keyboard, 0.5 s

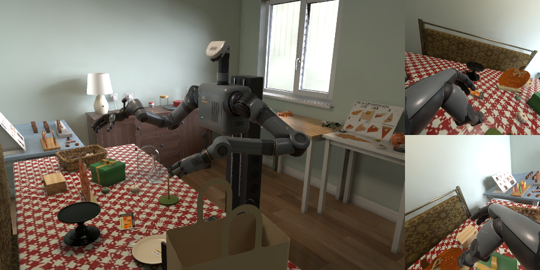R -538 407 1579, -36 58 -73, -89 0 45, 84, tips 17 -4 124, 28 96 125, 6 97 124, -17 97 121. L -107 500 1220, -57 64 51, 66 0 75, 51, tips 17 -11 124, 26 -78 125, 6 -80 125, -13 -40 67. Base. Camera 715, 0 27 96, 100 -1 0

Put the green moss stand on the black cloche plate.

R> x1 L> a10 f72 w71 k1 e6 x21 thumb 1 -9 -2 index -1 9 -1 middle 0 9 -1
